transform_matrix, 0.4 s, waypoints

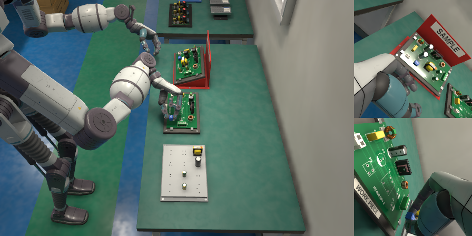R 619 -8 72, 6 -71 -70, 100 3 5, 5, tips 21 37 153, 24 69 155, 9 56 79. L 493 427 101, 27 -87 -41, -78 -45 44, 30, tips 22 -33 153, 30 -83 154, 6 -83 154. Base. Camera 669 -1013 1122, -2 69 -73, 100 4 1
right matrix: 0.018 0.998 0.058 0.619 0.706 0.028 -0.708 -0.008 -0.708 0.054 -0.704 0.072; gripper: 0.005; thumb: 0.021 0.037 0.153; index: 0.024 0.069 0.155; middle: 0.009 0.056 0.079
left matrix: 0.570 -0.777 0.267 0.493 -0.201 -0.447 -0.872 0.427 0.797 0.443 -0.411 0.101; gripper: 0.030; thumb: 0.022 -0.033 0.153; index: 0.030 -0.083 0.154; middle: 0.006 -0.083 0.154
base: 0.000 0.000 0.000

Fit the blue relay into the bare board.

right matrix: 0.014 0.998 0.065 0.616 0.706 0.036 -0.708 0.082 -0.708 0.056 -0.704 0.072; gripper: 0.000; thumb: 0.022 0.043 0.152; index: 0.025 0.062 0.153
left matrix: 0.568 -0.776 0.276 0.493 -0.198 -0.454 -0.869 0.426 0.799 0.438 -0.411 0.100; thumb: 0.021 -0.033 0.153; index: 0.030 -0.082 0.154; middle: 0.006 -0.084 0.154
